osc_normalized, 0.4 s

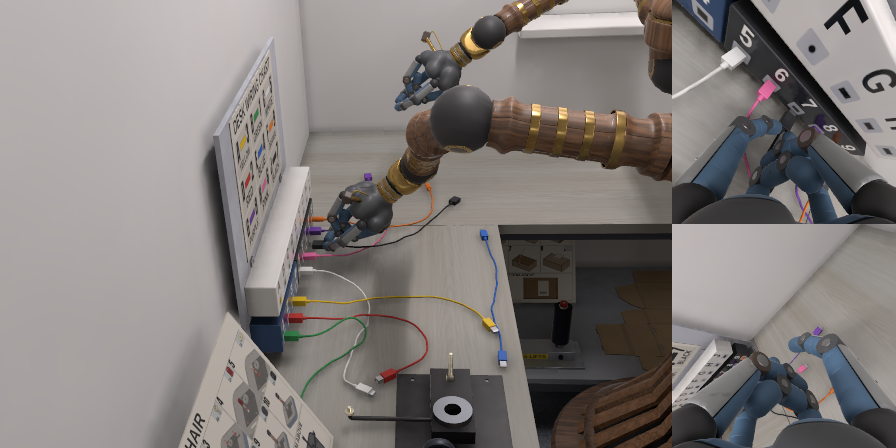R 702 -466 244, 78 5 -63, -63 -4 -78, 0, tips 0 26 137, 22 0 179, 0 -26 94, -23 1 179. L 835 -60 59, 74 6 -67, 66 8 75, 0, tips 0 -27 137, 13 -5 177, 0 26 94, -13 -3 176. Base. Camera 508 1443 962, 17 -86 -49, -98 -17 -6

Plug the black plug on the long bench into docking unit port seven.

[-0.003, -0.001, 0.002, 0.000, 0.000, 0.000, 1.00, 0.000, 0.000, 0.000, 0.000, 0.000, 0.000, 0.000, 0.000, 0.000, 0.000, 0.000, 0.000, -0.026, -0.001, 0.012, 0.009, 0.023, -0.014, 1.00, 0.000, 0.000, 0.000, 0.000, 0.000, 0.000, 0.000, 0.000, 0.000, 0.000, 0.000, 0.000, 0.000, 0.000, 0.000]
